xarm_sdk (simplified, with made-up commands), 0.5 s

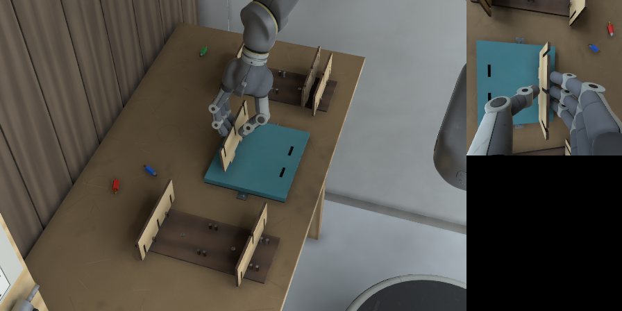R 623 -24 956, 12 34 -93, 99 6 15, 17, tips 0 -21 176, 30 19 178, 0 20 178, -30 19 178. Base. Camera 130 965 2083, 30 -59 -74, -91 -42 -3
arm.set_servo_cartesian([623.0, -23.8, 955.5, 170.8, -18.9, 96.7])
arm.set_gripper_position(97)
arm.move_thumb(0.0, -20.9, 175.7)
arm.move_index(30.3, 18.9, 177.9)
arm.move_middle(0.0, 19.8, 177.8)
arm.move_ring(-30.3, 19.0, 178.3)
base.move(0.0, 0.0, 0.0)

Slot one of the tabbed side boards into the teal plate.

arm.set_servo_cartesian([622.3, -22.5, 953.3, 173.5, -18.7, 95.9])
arm.set_gripper_position(14)
arm.move_thumb(0.0, -12.8, 175.6)
arm.move_index(30.3, 9.5, 178.0)
arm.move_middle(0.0, 12.8, 177.8)
arm.move_ring(-30.3, 7.7, 178.4)
base.move(0.1, 0.0, 0.0)
